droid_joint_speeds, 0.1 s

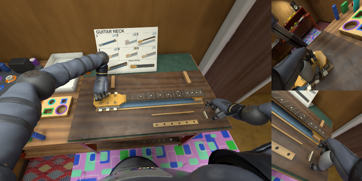R joints -22 111 -42 123 155 27 -47, 334 -457 906, 0 0 -100, 100 -9 0, 36, tips 15 11 125, 15 82 126, 6 43 74, -10 40 66, -22 39 60. L joints 77 8 -103 46 105 -106 -157, 527 130 912, -2 1 -100, 96 -27 -3, 10, tips 18 -29 106, 18 -65 108, 6 -44 73, -10 -41 64, -22 -39 57. Torso joints 790. Base. Head -9 54. Camera 123 -12 1493, 58 -9 -81, -16 -99 0

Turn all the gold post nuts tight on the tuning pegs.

[-0.01, 0.01, 0.01, 0.01, 0.02, 0.00, -0.01, 0.62, 0.000, 0.000, 0.000, 0.000, 0.000, 0.000, 0.000, 0.000, 0.000, 0.000, 0.000, 0.000, 0.000, 0.000, 0.000, -0.02, 0.29, 0.18, 0.12, 0.45, 0.23, 0.95, 0.90, 0.000, 0.000, 0.000, 0.000, 0.000, 0.000, 0.000, 0.000, 0.000, 0.000, 0.000, 0.000, 0.000, 0.001, 0.009, -0.004, 0.000, 0.000, 0.00, 0.00, 0.00]
